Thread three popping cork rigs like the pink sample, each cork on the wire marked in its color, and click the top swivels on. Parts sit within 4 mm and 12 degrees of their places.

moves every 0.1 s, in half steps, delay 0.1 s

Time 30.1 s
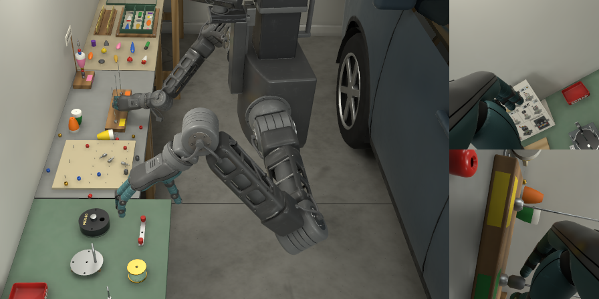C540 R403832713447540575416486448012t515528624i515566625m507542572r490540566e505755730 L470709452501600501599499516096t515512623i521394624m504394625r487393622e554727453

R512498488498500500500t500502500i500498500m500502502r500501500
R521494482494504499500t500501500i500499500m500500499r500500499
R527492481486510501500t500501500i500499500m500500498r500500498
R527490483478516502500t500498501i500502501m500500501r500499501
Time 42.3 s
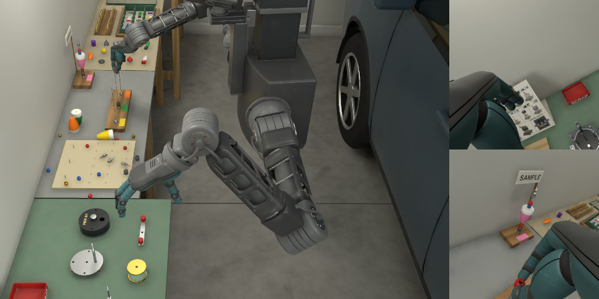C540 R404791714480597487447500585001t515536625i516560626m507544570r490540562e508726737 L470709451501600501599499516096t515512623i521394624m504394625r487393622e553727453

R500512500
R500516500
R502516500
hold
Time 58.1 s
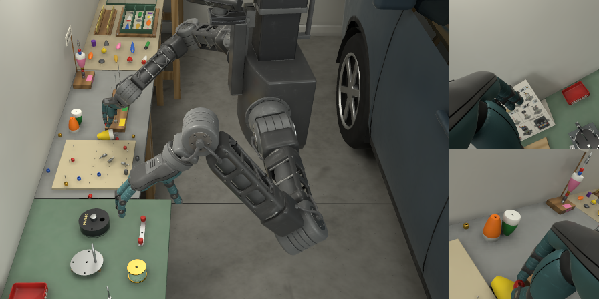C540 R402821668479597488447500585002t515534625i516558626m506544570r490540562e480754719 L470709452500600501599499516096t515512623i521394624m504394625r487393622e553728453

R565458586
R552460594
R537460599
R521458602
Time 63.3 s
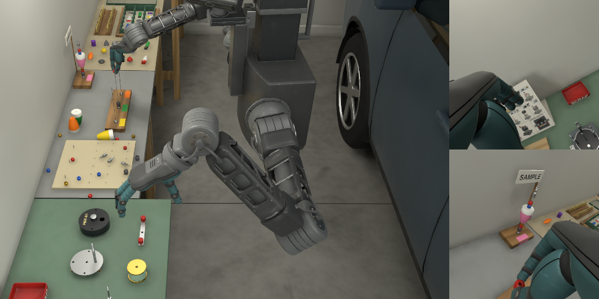C540 R403792715480597488447500585002t515534625i516558626m506544570r490540562e508727737 L470709452501600501599499516096t515512623i521394624m504394625r487393622e553728453

R500516500
hold
hold
hold
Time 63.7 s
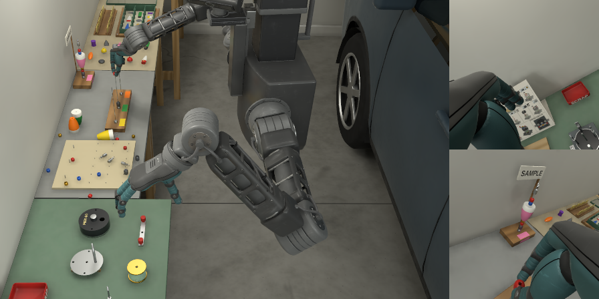C540 R403795715480597488447500585002t515534625i516558626m506544570r490540562e507728736 L470709452501600501599499516096t515512623i521394624m504394625r487393622e553728453

R500514500
R500534500
R502566498
R502592500
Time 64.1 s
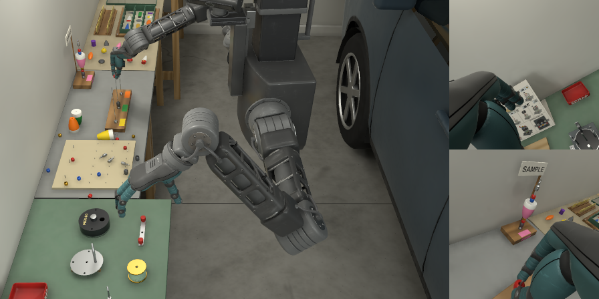C540 R402799715480597487447500585002t515534625i516558626m506544570r490540562e506728736 L470709452501600501599499516096t515512623i521394624m504394625r487393622e553728453

R502608498
R500606500
R500586500
R502562500
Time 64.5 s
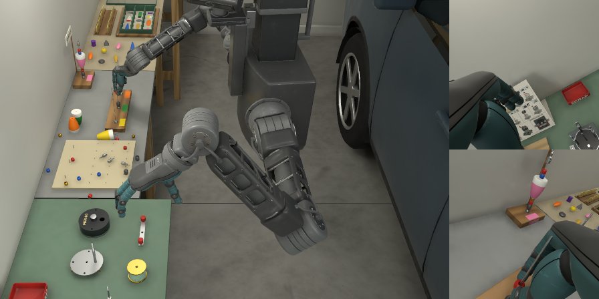C540 R403821715480597487447500585002t515534625i516558626m506544570r490540562e502735734 L470709452501600501599499516096t515512623i521394624m504394625r487393622e553728453

R502538500
R500522500
R500510500
hold
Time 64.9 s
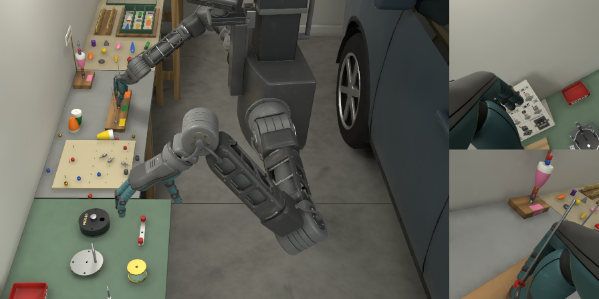C540 R403828715480597487447500585002t515534625i516558626m506544570r490540562e499739733 L470709452501600501599499516096t515512623i521394624m504394625r487393622e553728453

hold
Rt500503499i500496499m500500499
Rt500501500i500499500m500500499
Rt500499500i500501500m500500501
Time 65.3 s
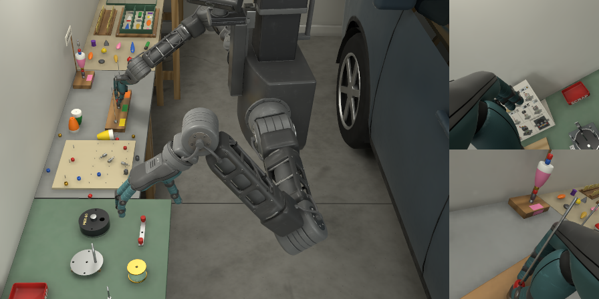C540 R403828715480597487447500585002t515534625i516558626m506544570r490540562e499739733 L470709452501600501599499516096t515512623i521394624m504394625r487393622e553728453

Rt500497500i500503500m500500501
Rt500495500i499505500
Rt500494500i499508499m500500502r500500502
Rt500497500i499505499r500500503
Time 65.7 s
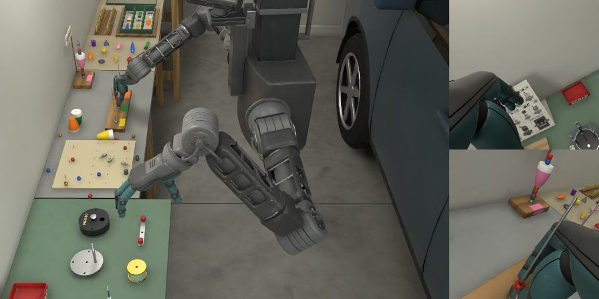C540 R403828715480597487447500585008t515530625i515562626m506544571r490540562e499739733 L470709452501600501599499516096t515512623i521394624m504394625r487393622e553728453

Rm500500502r500500503
Rm500500502r500500502
Ri500499500
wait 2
R505500503
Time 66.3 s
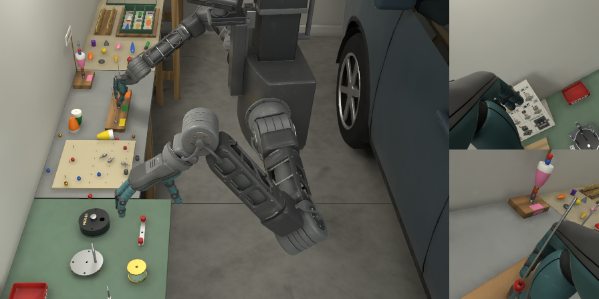C540 R403828715480597487447500585012t515528625i515565626m506544574r490540566e499739733 L470709452501600501599499516096t515512623i521394624m504394625r487393622e553728453

R513498504
R529498501
R541498490
R554502460498490502500
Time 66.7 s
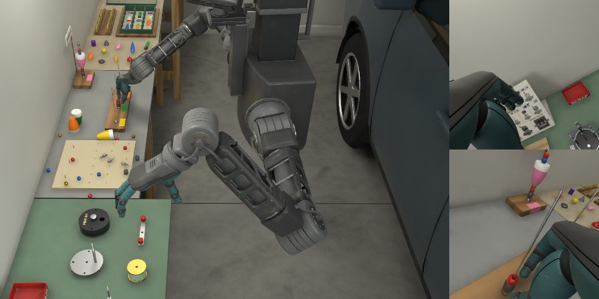C540 R407828715480597488447500585012t515528625i515565626m506544574r490540566e501737734 L470709452500600501599499516096t515512623i521394624m504394625r487393622e553728453

R558506428497480505500
R556504408493472507500
R551498401491468508500
R551500403493466507500
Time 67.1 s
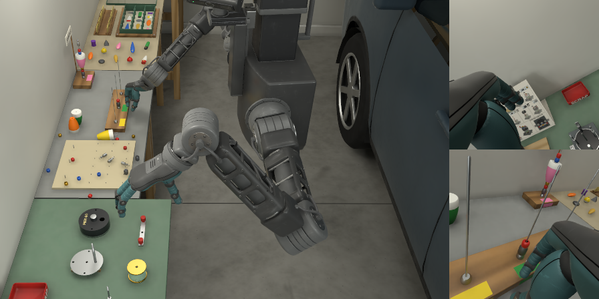C540 R418828700478596482435500576012t515528625i515565626m506544574r490540566e506734736 L470709451501600501599499516096t515512623i521394624m504394625r487393622e553728453

R550510405493468507500
R538520420495478505500
R523526439
R510526464498498500500
